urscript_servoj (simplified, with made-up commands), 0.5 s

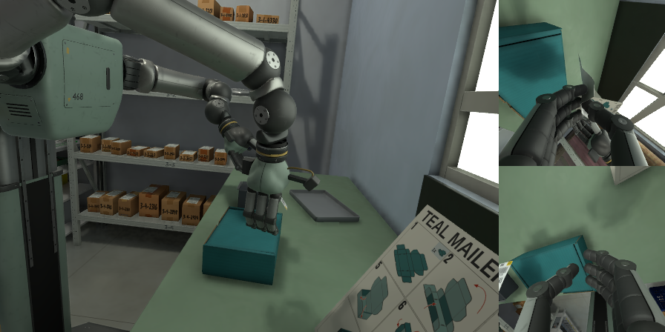R joints 110 23 -127 77 -55 31 -108, 640 -147 963, 0 21 -98, -25 -95 -20, 7, tips 0 -14 145, 23 12 146, 0 11 146, -23 12 146. L joints 81 52 -88 125 -41 -37 -48, 585 73 1014, 67 -42 -61, 68 0 74, 0, tips 0 8 144, 23 -1 145, 0 -6 147, -23 -2 146. Torso joints 743. Base. Camera 694 -742 1218, -16 96 -23, 98 18 7
right: servoj([1.9223, 0.4038, -2.2107, 1.3432, -0.9563, 0.5375, -1.8781])
right: rq_move(240)
right: set_thumb([0.000, -0.014, 0.145])
right: set_index([0.023, 0.012, 0.146])
right: set_middle([0.000, 0.011, 0.146])
right: set_ring([-0.023, 0.012, 0.146])
left: servoj([1.4062, 0.9014, -1.5336, 2.1901, -0.7181, -0.6464, -0.8320])
left: rq_move(255)
left: set_thumb([0.000, 0.008, 0.144])
left: set_index([0.023, -0.001, 0.145])
left: set_middle([0.000, -0.006, 0.147])
left: set_ring([-0.023, -0.002, 0.146])
set_torso([0.743])
set_base([0.000, 0.000, 0.0000])

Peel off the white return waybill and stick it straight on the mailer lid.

right: servoj([1.9243, 0.4054, -2.2094, 1.3473, -0.9571, 0.5361, -1.8763])
right: set_thumb([0.000, -0.013, 0.145])
right: set_index([0.023, 0.011, 0.146])
right: set_middle([0.000, 0.011, 0.147])
left: servoj([1.4544, 0.6264, -1.5754, 2.1067, -0.8952, -0.8458, -0.6402])
left: set_thumb([0.000, 0.001, 0.141])
left: set_index([0.023, -0.002, 0.144])
left: set_middle([0.000, 0.003, 0.144])
set_base([0.000, 0.000, 0.0001])
